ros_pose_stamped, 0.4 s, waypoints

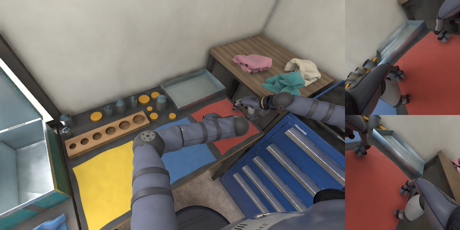R 525 -338 18, 2 -1 -100, 95 31 2, 45, tips 15 17 124, 24 77 125, 6 77 125, -10 40 66, -22 39 60. L 486 -142 18, 2 0 -100, -100 -8 -2, 45, tips 15 -17 124, 24 -77 125, 6 -76 125, -10 -40 66, -22 -39 60. Base. Camera 170 213 665, 55 -26 -80, -33 -94 8
right_pose: {position: {x: 0.5254, y: -0.3376, z: 0.0183}, orientation: {x: 0.587, y: 0.809, z: 0.004, w: 0.011}}
right_gripper: {position: 0.0449}
right_thumb: {thumb_x: 0.0150, thumb_y: 0.0168, thumb_z: 0.1242}
right_index: {index_x: 0.0238, index_y: 0.0768, index_z: 0.1252}
right_middle: {middle_x: 0.0060, middle_y: 0.0767, middle_z: 0.1253}
right_ring: {ring_x: -0.0098, ring_y: 0.0404, ring_z: 0.0662}
right_little: {little_x: -0.0215, little_y: 0.0391, little_z: 0.0600}
left_pose: {position: {x: 0.4856, y: -0.1415, z: 0.0179}, orientation: {x: -0.733, y: 0.680, z: -0.009, w: 0.009}}
left_gripper: {position: 0.0448}
left_thumb: {thumb_x: 0.0150, thumb_y: -0.0168, thumb_z: 0.1242}
left_index: {index_x: 0.0238, index_y: -0.0767, index_z: 0.1252}
left_middle: {middle_x: 0.0058, middle_y: -0.0765, middle_z: 0.1253}
left_ring: {ring_x: -0.0100, ring_y: -0.0403, ring_z: 0.0663}
left_little: {little_x: -0.0216, little_y: -0.0392, little_z: 0.0596}
base: {forward: 0.0000, left: 0.0000, turn_left: 0.000}

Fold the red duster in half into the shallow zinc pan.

right_pose: {position: {x: 0.5256, y: -0.3376, z: 0.0154}, orientation: {x: 0.585, y: 0.811, z: 0.009, w: 0.007}}
right_gripper: {position: 0.0451}
right_thumb: {thumb_x: 0.0151, thumb_y: 0.0163, thumb_z: 0.1244}
right_index: {index_x: 0.0238, index_y: 0.0769, index_z: 0.1252}
right_middle: {middle_x: 0.0060, middle_y: 0.0769, middle_z: 0.1254}
right_ring: {ring_x: -0.0098, ring_y: 0.0399, ring_z: 0.0654}
right_little: {little_x: -0.0213, little_y: 0.0384, little_z: 0.0596}
left_pose: {position: {x: 0.4859, y: -0.1426, z: 0.0155}, orientation: {x: -0.733, y: 0.680, z: -0.009, w: 0.009}}
left_gripper: {position: 0.0451}
left_thumb: {thumb_x: 0.0151, thumb_y: -0.0163, thumb_z: 0.1244}
left_index: {index_x: 0.0237, index_y: -0.0771, index_z: 0.1252}
left_middle: {middle_x: 0.0058, middle_y: -0.0767, middle_z: 0.1254}
left_ring: {ring_x: -0.0100, ring_y: -0.0403, ring_z: 0.0655}
left_little: {little_x: -0.0213, little_y: -0.0387, little_z: 0.0590}
